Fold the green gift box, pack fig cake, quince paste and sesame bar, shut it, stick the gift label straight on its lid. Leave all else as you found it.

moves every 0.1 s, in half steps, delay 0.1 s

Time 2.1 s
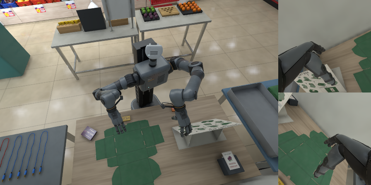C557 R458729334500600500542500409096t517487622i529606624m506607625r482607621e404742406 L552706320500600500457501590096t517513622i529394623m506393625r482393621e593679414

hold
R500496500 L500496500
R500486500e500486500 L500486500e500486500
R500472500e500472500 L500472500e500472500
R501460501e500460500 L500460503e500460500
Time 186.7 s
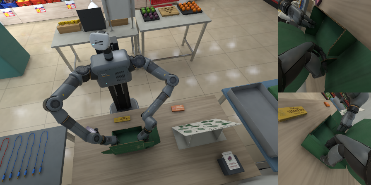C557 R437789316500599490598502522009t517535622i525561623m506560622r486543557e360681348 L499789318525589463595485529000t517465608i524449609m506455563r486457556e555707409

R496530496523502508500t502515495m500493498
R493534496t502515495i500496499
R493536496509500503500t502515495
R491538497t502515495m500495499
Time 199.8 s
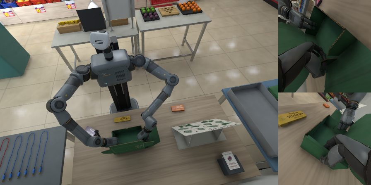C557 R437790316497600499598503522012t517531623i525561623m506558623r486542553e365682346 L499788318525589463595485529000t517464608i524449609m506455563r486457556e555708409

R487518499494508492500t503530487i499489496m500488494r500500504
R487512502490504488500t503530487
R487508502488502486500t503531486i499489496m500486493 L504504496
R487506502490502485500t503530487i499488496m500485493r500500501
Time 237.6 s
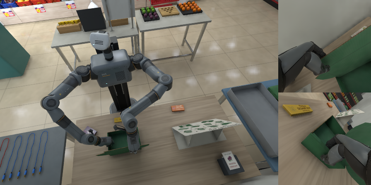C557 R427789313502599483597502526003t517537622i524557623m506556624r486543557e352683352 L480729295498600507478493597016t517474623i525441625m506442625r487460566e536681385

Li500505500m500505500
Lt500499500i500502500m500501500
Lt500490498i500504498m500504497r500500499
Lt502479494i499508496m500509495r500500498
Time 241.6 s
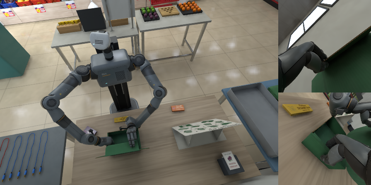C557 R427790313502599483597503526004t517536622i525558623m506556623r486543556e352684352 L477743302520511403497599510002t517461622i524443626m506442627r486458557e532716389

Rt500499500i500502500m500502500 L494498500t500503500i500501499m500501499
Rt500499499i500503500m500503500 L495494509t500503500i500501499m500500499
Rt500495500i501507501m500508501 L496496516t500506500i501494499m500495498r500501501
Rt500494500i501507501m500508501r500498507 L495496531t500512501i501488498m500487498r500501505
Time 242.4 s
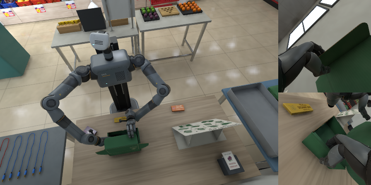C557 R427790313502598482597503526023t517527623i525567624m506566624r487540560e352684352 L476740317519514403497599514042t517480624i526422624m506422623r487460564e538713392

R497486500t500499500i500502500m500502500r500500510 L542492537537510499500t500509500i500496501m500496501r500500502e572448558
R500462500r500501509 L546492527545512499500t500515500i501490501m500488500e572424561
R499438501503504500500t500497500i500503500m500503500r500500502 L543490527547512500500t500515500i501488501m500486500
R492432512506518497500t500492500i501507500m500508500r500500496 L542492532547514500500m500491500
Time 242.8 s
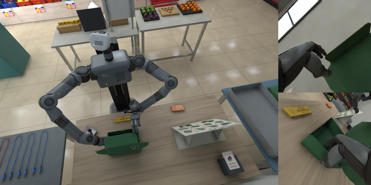C557 R426784313501599484597503525025t517526623i525568625m506568624r487541573e351680353 L485738326513540409500591540060t517491624i527415625m506414624r487460566e553704405

R482438522508534497500t500487500i501512500m500513500 L540496530545514499500
R469444523511542497500t500484500i501516500m500516500r500500496e459456543 L540504527547514500500t500501500
R458452524513544498500t500483500i502516500m500516500e450468552 L537510525547514500500
R451464522513544498500i501511500e449478556 L534518522547514500500
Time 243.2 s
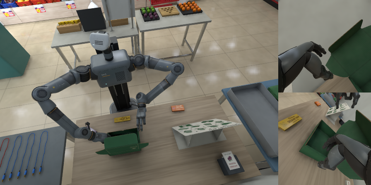C557 R421770317500599490600500500056t517511624i527583625m506583624r487541567e344669360 L494739333504569428506572569073t517498624i528409625m506408624r487460566e563687422

R444470521511544497500e449484562 L533524520547514500500
R438478521511544497500e449494565 L530528518547514500500
R441486518511540497500e455500562 L526532516545514502500
R462494511508526500500e475502537 L524536512545514502500
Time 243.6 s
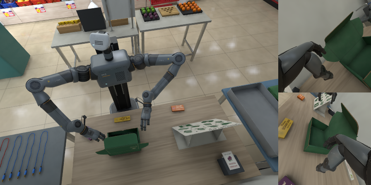C557 R409764322500600498594499467072t517502623i528591625m506591624r487541567e332666374 L500746338499590456515544589073t517498624i528409625m506408624r487460566e565676435

Re492502512 L523538511544512500500
L524538512531508499500
L523538514517504500500
L514526511
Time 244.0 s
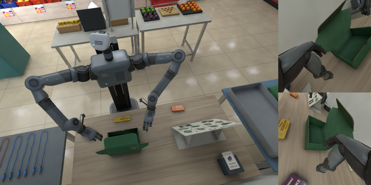C557 R406764323500600501592501460073t517502623i528591625m506591624r487541567e329666379 L505755341496598482522519596073t517498624i528409625m506408624r487460566e564671436

hold
L501500501
hold
hold
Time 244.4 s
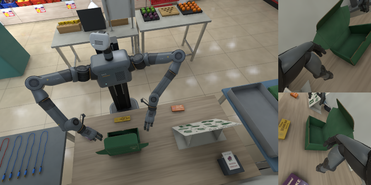C557 R406764323499600501592501460073t517502623i528591625m506591624r487541567e329666378 L507756343496598483522517596073t517498624i528409625m506408624r487460566e564671436

hold
L499498501
L496496504
L497494506
hold
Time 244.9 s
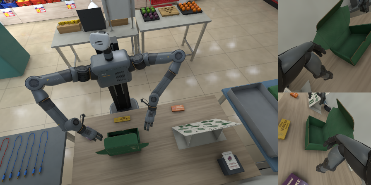C557 R406764323499600501592501460073t517502623i528591625m506591624r487541567e329666378 L506756343496598483522517596073t517498624i528409625m506408624r487460566e564671437

hold
hold
hold
R503500500499500499500
R510502498497500497500
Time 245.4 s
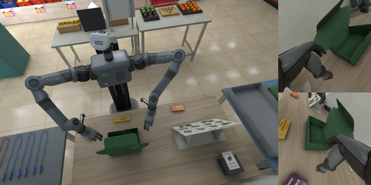C557 R406764323499600501592501460073t517502623i528591625m506591624r487541567e329666378 L506756343496598483522517596073t517498624i528409625m506408624r487460566e564671437

R517504500497500497500
R525504499497500494500
R531504499496500493500
R537506499493500493500
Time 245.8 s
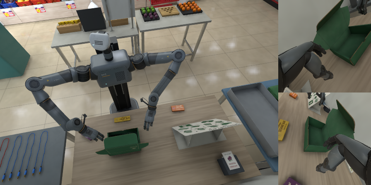C557 R409764323502600498592497460073t517502623i528591625m506591624r487541567e330667377 L506756343496598483522517596073t517498624i528409625m506408624r487460566e564671437

R542506499491502492500
R548506502493502490500
R554506504493504487500
R558506506491504486500
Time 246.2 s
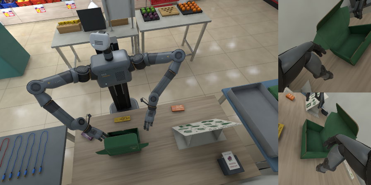C557 R419766323508599493591490460073t517502623i528591625m506591624r487541567e332670373 L506756343496598483522517596073t517498624i528409625m506408624r487460566e564671437

R561504508493506485500
R562502510493510482500
R562500510493512482500
R560496510494516480500e505558489
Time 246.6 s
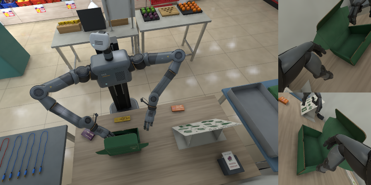C557 R433767324519597487587477456073t517502623i528591625m506591624r487541567e333679369 L506756343496598483522517596073t517498624i528409625m506408624r487460566e564671437

R554494510497520480500e500566494
R547494509498522482500e497570503
R537490505498526482500e499572507
R524488501501530482500e495574517
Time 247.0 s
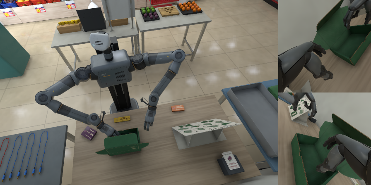C557 R445765326530594482576465445073t517502623i528591625m506591624r487541567e333692367 L506756343496598483522517596073t517498624i528409625m506408624r487460566e564671437

R511490497502534483500e492576526
R497492494505538486500e491574533
R481496491508540488500e492572540
R466500487510542493500e491570547
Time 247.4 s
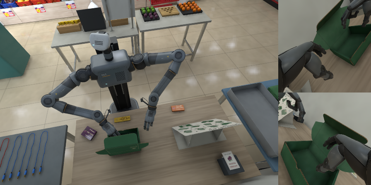C557 R448763325536590476555458427073t517502623i528591625m506591624r487541567e332707372 L506756343496598483522517596073t517498624i528409625m506408624r487460566e564671437

R452504487510544496500e490566554
R436508489513546498500e492562561
R425512492516546501500e492554564
R415518496517544502500e492548570
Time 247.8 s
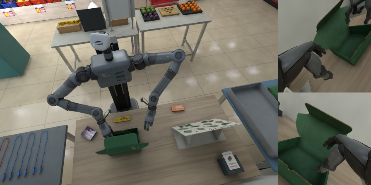C557 R438763322531591473526464410073t517502623i528591625m506591624r487541567e330721383 L506756343496598483522517596073t517498624i528409625m506408624r487460566e564671437

R407522502517544505500e492542572
R400526509519542507500e495534572
R401526516519540509500e495528569
R401524522520538511500e497522567
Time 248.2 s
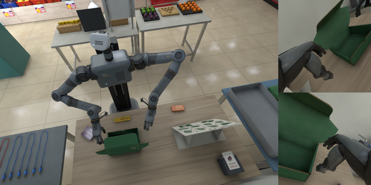C557 R417768322521595477496477403073t517502623i528591625m506591624r487541567e327730399 L506756343496598483522517596073t517498624i528409625m506408624r487460566e564671437

R406522526520534511500e499516562
R412520532517532511500e497510558
R419518533517528511500e498506551
R431514531516524510500e500504544
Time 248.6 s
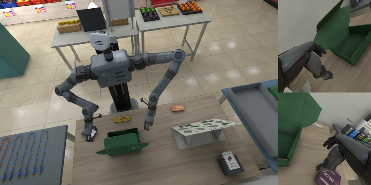C557 R395773328509599488471491405073t517502623i528591625m506591624r487541567e326733414 L506756343496598483522517596073t517498624i528409625m506408624r487460566e564671437

R441512530513520507500e501502537
R451510525510516507500e501502531
R464506521509512505500e502500521
R475504515507508504500e500500514
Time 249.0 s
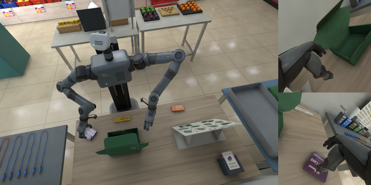C557 R381776335502600497457498410073t517502623i528591625m506591624r487541567e326733423 L506756343496598483522517596073t517498624i528409625m506408624r487460566e564671437

R487502507503504503500
hold
hold
hold
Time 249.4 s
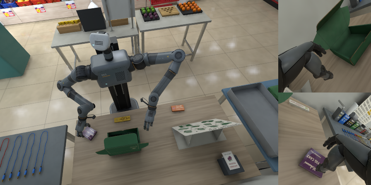C557 R378776337500600500453500412073t517502623i528591625m506591624r487541567e326733425 L506756343496598483522517596073t517498624i528409625m506408624r487460566e564671437

R500500500
Rt500497500i500503500m500503500
R500502500t500492500i501509500m500509500
R500506500t500487499i501510500m500514500
R500508500501500501500t500489498i501508499m500512500
R500508500i501506499
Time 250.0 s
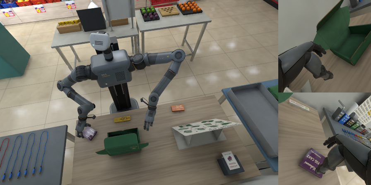C557 R378777337500600500453500412090t516493623i528600625m506600625r487541567e326733425 L506756343496598483522517596073t517498624i528409625m506408624r487460566e564671437

R500506500
R500506500
R499506501
R497506500
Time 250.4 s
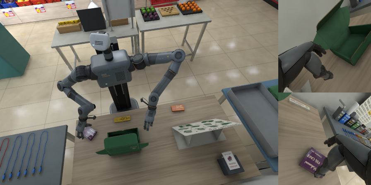C557 R378779337500600500453500411096t516487622i529605624m506607625r487541567e327733425 L506756343496598483522517596073t517498624i528409625m506408624r487460566e564671437

R499508499
R500506500
hold
hold
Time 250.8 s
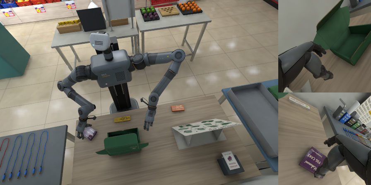C557 R378780337500600500453500412096t516487622i529604624m506607625r487541567e327734425 L506756343496598483522517596073t517498624i528409625m506408624r487460566e564671437

R500500500
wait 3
R500504500
R497526506
R495552511500502500500
